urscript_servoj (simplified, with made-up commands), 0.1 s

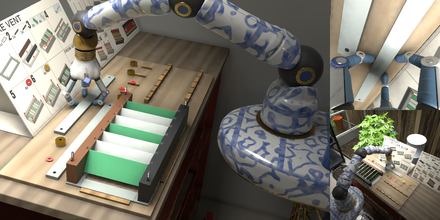R joints -15 59 -27 68 27 59 -12, 649 12 15, 0 0 -100, 100 -4 0, 51, tips 0 -34 135, 29 17 135, -29 17 134. Torso joints 537. Camera 147 1092 707, 19 -84 -51, -96 -28 9
servoj([-0.2697, 1.0295, -0.4697, 1.1790, 0.4691, 1.0374, -0.2021])
rq_move(163)
set_thumb([0.000, -0.034, 0.135])
set_index([0.029, 0.017, 0.135])
set_middle([-0.029, 0.017, 0.134])
set_torso([0.537])

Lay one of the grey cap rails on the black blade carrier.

servoj([-0.2700, 1.0309, -0.4696, 1.1789, 0.4691, 1.0360, -0.2019])
rq_move(185)
set_thumb([0.000, -0.025, 0.133])
set_index([0.022, 0.013, 0.133])
set_middle([-0.022, 0.013, 0.132])
